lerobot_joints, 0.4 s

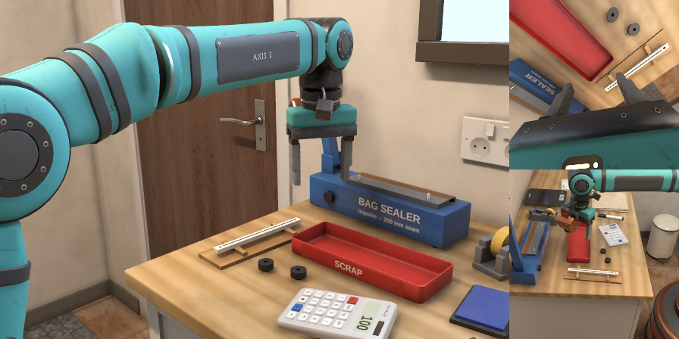R joints -27 10 80 0 90 -49, 681 321 140, 0 0 -100, -97 24 0, 76. Base. Camera 246 -423 417, 37 88 -29, 92 -39 -4
{"j1.pos": -27.3, "j2.pos": 9.9, "j3.pos": 79.6, "j4.pos": 0.1, "j5.pos": 90.3, "j6.pos": -48.7, "grip.pos": 69, "forward.pos": 0.0, "left.pos": 0.0, "turn_left.pos": 0.0}

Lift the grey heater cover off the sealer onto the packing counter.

{"j1.pos": -25.1, "j2.pos": 23.2, "j3.pos": 61.1, "j4.pos": -0.2, "j5.pos": 95.3, "j6.pos": -71.2, "grip.pos": 69, "forward.pos": -0.2, "left.pos": -0.1, "turn_left.pos": 0.0}
